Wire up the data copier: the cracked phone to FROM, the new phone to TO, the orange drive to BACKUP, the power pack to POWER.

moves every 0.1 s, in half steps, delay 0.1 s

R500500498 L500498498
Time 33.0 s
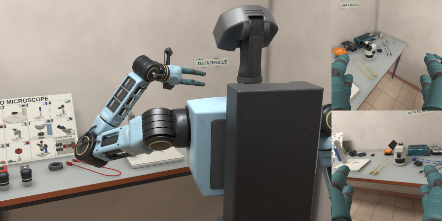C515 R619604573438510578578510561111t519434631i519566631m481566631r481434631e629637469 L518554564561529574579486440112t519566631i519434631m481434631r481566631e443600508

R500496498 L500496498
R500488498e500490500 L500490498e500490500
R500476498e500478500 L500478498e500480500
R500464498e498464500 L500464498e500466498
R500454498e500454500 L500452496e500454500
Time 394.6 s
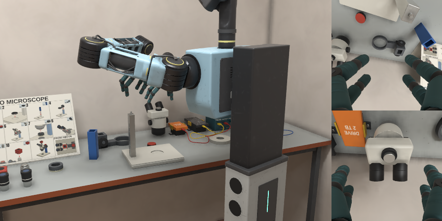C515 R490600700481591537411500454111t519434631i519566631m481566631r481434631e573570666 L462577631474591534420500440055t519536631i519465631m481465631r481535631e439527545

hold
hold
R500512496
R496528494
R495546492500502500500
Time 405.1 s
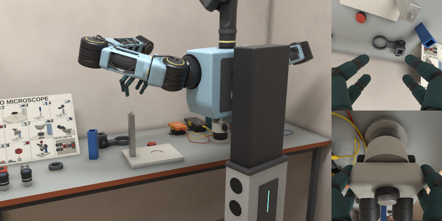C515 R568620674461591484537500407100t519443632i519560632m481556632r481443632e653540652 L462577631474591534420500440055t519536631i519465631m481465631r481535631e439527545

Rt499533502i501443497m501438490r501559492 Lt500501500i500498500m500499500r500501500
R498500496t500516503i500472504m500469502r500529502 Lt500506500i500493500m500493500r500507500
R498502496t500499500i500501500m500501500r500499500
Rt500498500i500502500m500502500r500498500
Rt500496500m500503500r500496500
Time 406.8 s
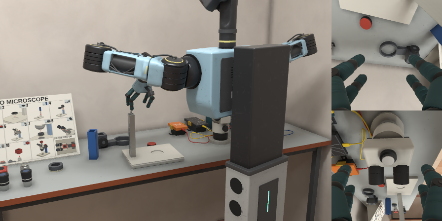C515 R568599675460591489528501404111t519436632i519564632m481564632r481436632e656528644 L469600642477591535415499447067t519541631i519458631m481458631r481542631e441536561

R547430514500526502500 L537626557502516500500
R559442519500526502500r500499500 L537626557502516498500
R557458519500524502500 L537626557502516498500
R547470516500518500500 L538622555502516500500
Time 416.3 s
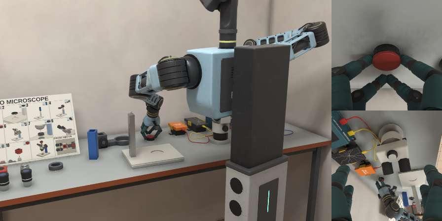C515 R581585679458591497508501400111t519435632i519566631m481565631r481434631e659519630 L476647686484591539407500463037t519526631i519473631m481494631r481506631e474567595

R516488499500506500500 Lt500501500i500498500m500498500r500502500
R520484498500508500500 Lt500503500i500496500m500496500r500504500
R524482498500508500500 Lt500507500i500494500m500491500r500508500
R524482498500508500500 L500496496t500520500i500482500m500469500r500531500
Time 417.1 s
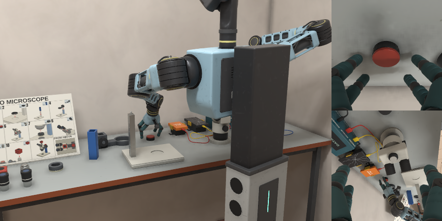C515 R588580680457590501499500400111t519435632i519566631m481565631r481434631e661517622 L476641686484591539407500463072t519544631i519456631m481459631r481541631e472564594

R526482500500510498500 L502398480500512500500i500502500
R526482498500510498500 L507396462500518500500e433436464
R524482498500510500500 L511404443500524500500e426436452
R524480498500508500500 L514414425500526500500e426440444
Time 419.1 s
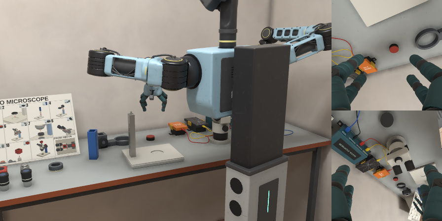C515 R601571681458591507483500401111t519435632i519566631m481565631r481434631e664520612 L485600649502591542400500505070t519543631i519457631m481457631r481542631e442538563

hold
hold
hold
hold
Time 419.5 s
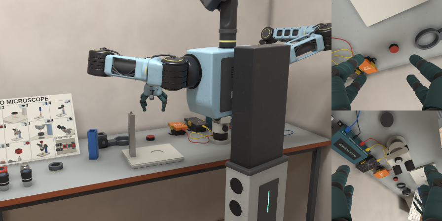C515 R601571681458591507483500401111t519435632i519566631m481565631r481434631e664520612 L485600649502591542400500505070t519543631i519457631m481457631r481542631e442539563

done
